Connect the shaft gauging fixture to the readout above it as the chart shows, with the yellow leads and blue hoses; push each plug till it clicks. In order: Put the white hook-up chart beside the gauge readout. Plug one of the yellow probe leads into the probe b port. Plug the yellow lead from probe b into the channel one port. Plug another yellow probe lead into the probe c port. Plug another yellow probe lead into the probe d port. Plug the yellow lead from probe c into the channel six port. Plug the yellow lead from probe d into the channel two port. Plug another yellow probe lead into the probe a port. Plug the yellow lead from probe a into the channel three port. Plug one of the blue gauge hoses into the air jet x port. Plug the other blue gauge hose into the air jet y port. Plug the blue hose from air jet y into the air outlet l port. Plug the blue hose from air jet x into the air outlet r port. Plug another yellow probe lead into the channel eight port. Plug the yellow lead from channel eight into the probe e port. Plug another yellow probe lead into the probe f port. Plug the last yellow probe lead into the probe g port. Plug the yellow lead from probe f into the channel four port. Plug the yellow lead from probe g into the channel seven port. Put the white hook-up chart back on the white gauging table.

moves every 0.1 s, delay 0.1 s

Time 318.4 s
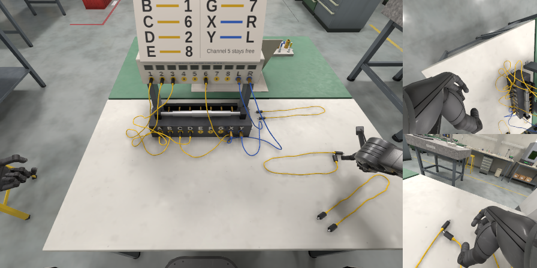C552 R633647336492590542599514490023t513515591i513565591m505537562r492534555l482533550e623564259 L389606312592516536517402499023t514485591i514436592m506463562r492466555l482467550e369545228 E500553

R502528500500507500500
hold
hold
hold
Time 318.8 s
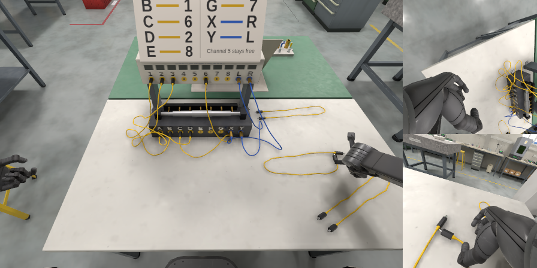C552 R634656337495591542597514482023t513515591i513565591m505537562r492534555l482533550e621569262 L389606312592516536517401499023t514485591i514436592m506463562r492466555l482467550e369545227 E500553

hold
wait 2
R500503505501500500500t501505500i501495501
R499508512
R499516517i500495500
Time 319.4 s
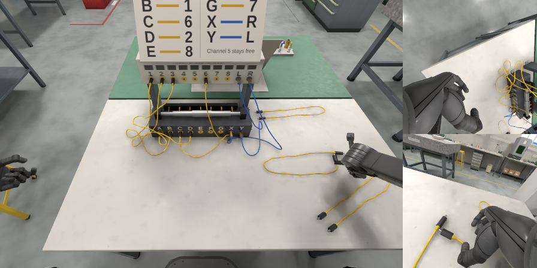C552 R634656337495590542597514482020t514517591i514562592m505537562r492534555l482533550e620570264 L389606312592516536517401499023t514485591i514436592m506463562r492466555l482467550e369545228 E500553

R499521518501499500500i500495500
R499524513t500501500i500494500
R499523507t500502500
R499517502t500503500i501495500
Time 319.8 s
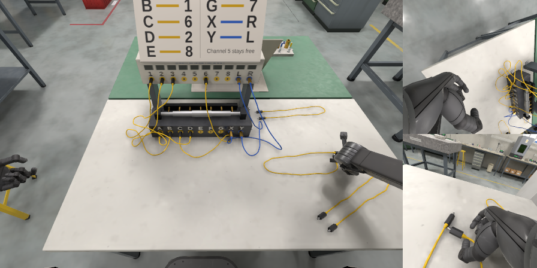C552 R634663343495590543597514483014t514520591i514556592m505537562r492534555l482533550e616576268 L389606312592516536517401499023t514485591i514436592m506463562r492466555l482467550e369545227 E500553

Rt500503500i501494500
Rt501504500
Ri500495500
R500502500t500504500i500496501
